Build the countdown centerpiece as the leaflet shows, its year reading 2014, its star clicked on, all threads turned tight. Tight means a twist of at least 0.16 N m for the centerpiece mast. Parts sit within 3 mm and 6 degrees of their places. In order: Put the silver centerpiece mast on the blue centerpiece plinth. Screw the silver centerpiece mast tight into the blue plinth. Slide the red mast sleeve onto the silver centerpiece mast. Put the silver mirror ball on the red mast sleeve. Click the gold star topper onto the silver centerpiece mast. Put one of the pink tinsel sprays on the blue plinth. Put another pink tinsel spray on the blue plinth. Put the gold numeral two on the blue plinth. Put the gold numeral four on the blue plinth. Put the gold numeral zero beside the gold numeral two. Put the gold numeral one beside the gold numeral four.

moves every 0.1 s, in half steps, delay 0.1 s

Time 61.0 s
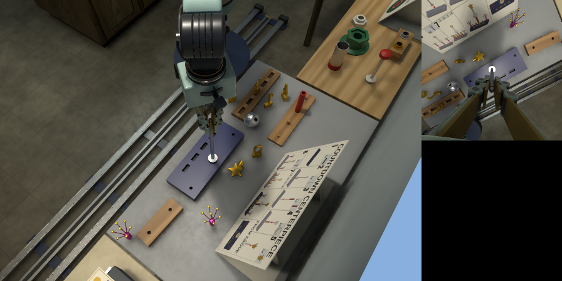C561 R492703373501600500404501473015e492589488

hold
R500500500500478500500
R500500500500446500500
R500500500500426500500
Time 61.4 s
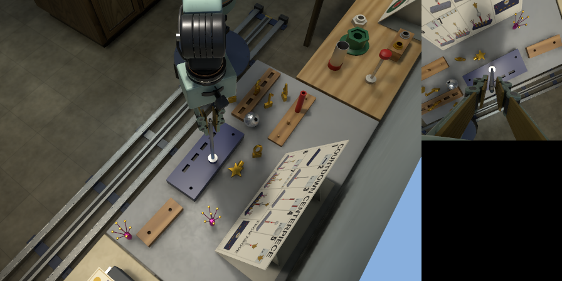C561 R492703373501600500408501462020e492589487

R500500500498420501500
R500500500498420501500
R500500500500420500500
R500500500500420500500
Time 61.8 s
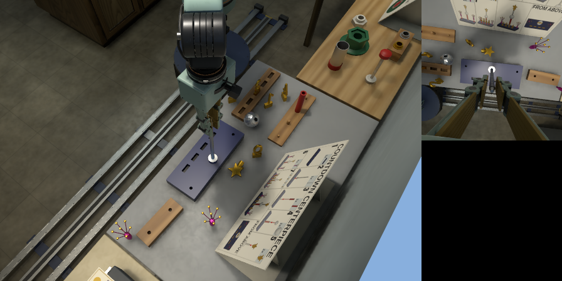C561 R492703374500600500445500416020e492588488

R500500500500420500500
R500498500500422500500
R499502498500422500500
R500502500500420500500
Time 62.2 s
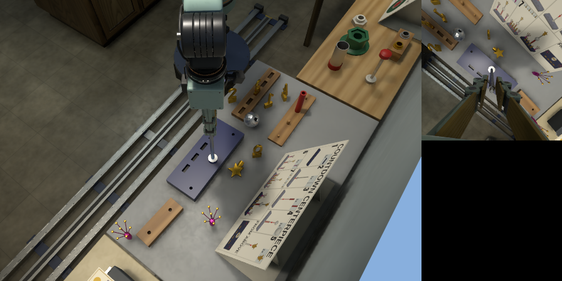C561 R492703373500600500502500400020e492588488

R500500500500420500500
R500500500500420500500
R500500500500422500500
R500500500500422500500
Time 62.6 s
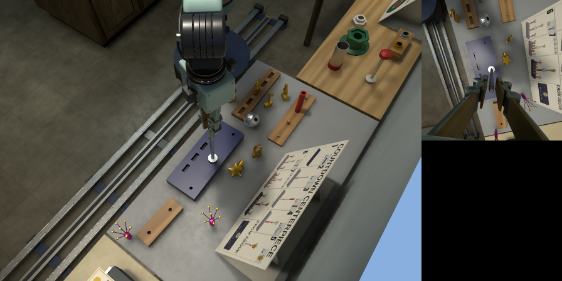C561 R492703373500600500559500419020e492588488

R500500500500420500500
R500500500500420500500
R500500500500422500500
R500500500500422500500
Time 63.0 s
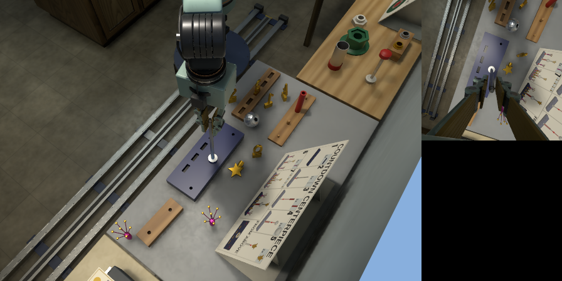C561 R492703373501600500594500467020e492588488

R500500500500420500500
R500500500500420500500
R500500500500420500500
R500500500500422500500
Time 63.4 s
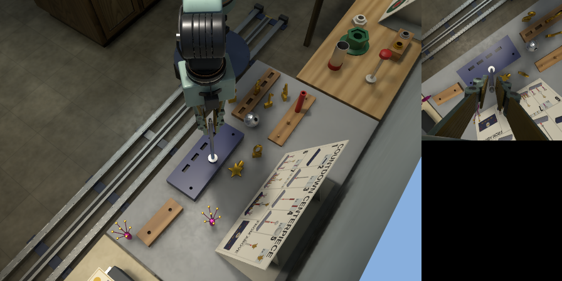C561 R492703373500600500596499527020e492589487

R500500500500422500500
R500500500498420501500
R500500500500420500500
R501498502500422500500
